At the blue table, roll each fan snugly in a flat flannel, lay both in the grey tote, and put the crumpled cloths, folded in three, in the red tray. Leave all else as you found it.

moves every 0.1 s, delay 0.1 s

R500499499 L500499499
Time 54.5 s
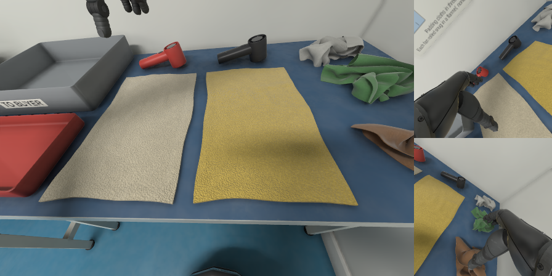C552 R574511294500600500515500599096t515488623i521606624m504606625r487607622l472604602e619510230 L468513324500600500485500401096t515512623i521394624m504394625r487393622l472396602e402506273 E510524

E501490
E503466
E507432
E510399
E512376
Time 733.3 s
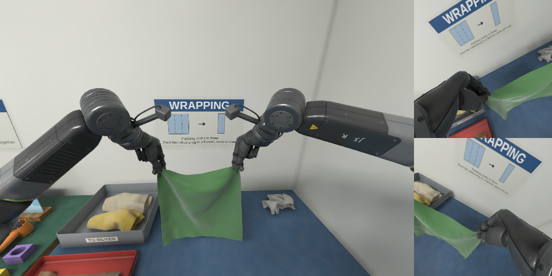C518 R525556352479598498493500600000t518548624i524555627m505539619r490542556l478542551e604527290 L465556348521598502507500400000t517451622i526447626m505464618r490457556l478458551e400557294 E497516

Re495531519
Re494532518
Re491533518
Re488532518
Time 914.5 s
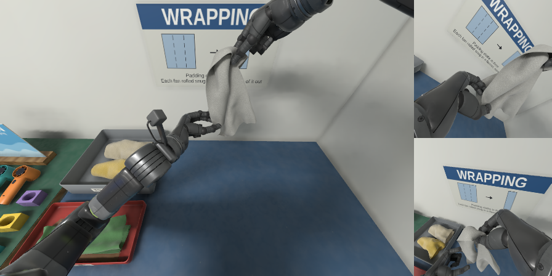C544 R519526349443582499499500600000t517537626i524551626m507551626r490543556l478542551e609517285 L506568339592515537538496408028t515475625i524432626m506432625r490460566l479461559e416613281 E500542

Lt500496500i500504500m500503500
L500498500t500494500i500506500m500505500
Lt500494500i500506500m500505500
L500497500499499500500t500495500i500506500m500505500
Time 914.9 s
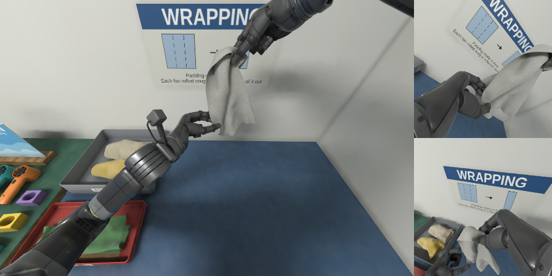C544 R519526349443582499499500600000t517537626i524551626m507551626r490543556l478542551e609517285 L506568339592515537538495408022t515472625i524435626m506434625r490460566l479461559e416613281 E500542

L500497499t500495500i500506500m500505500
L501497499t500495500i500506500m500505500
L500498500t500495500i500507500m500505500
L500498500t500495500i500507500m500505500
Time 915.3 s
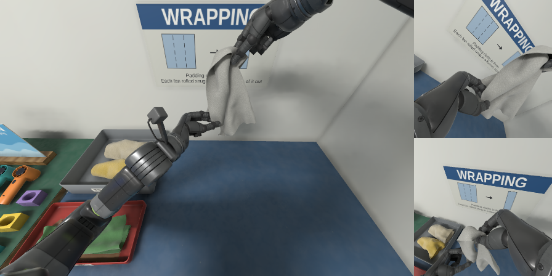C544 R519526349443582499499500600000t517537626i524551626m507551626r490543556l478542551e609517285 L506567339591515537539495408009t515465625i524442626m506440625r490460566l479461559e417613282 E500542

Lt500495500i499507499m500505500
Lt500495500i499507498m500505500
Lt500494500m500505500
Lt500492499m500506499
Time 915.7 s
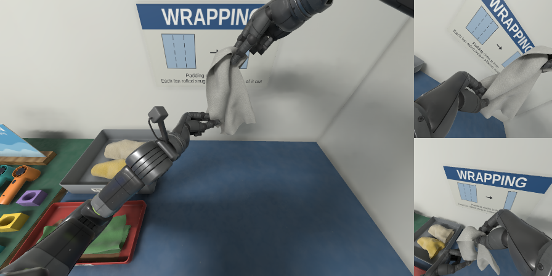C544 R519526349443582499499500600000t517537626i524551626m507551626r490543556l478542551e609517285 L506567340591515538539495408000t515461625i524449626m506446626r490460566l479461559e417613283 E500542

Lt500497499m500507499
Lt502482493i497508497m499509495r500500499l500500499
Lt504468485i495515494m498515491r500500497l501500497
Lt506456476i493519491m498519487
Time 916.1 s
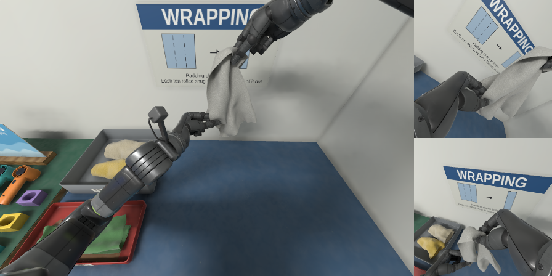C544 R519526349443582499499500600000t517537626i524551626m507551626r490543556l478542551e609517285 L506567340591515538539495408000t514462626i524450625m506449627r490460566l478461559e417613283 E500542

Lr500500497l501499497
Lr500500497l501499498
Lt507458477l500500498
Lr500500497l500500498
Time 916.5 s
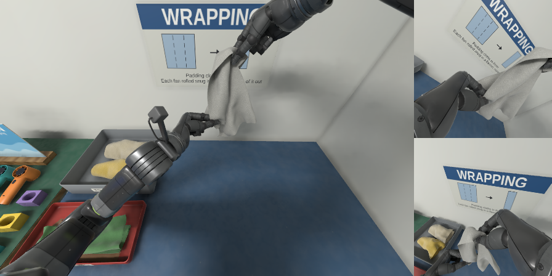C544 R519526349443582499499500600000t517537626i524551626m507551626r490543556l478542551e609517285 L507567340591515538539495408000t513459625i525453625m506449626r490460562l479460555e417613283 E500542

Ll500500498
Lr500499497l500499498
Ll500499498
Lr500499498
Lr500499498l500499499
Ll500499499
L497497499r499499499
L493495498r499498499
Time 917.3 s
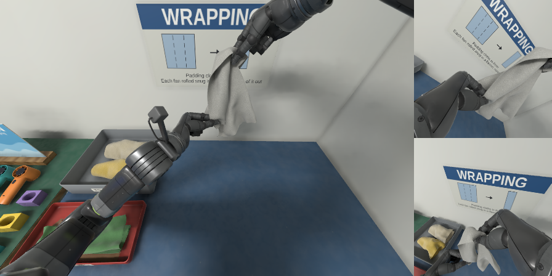C544 R519526349443582499499500600000t517537626i524551626m507551626r490543556l478542551e609517285 L506567340591515538539495408000t513458625i525453625m506449626r490459557l478459551e417613283 E500542

L488492498
L484491498e483493499
L482489499501501499500e480490498
L481488498
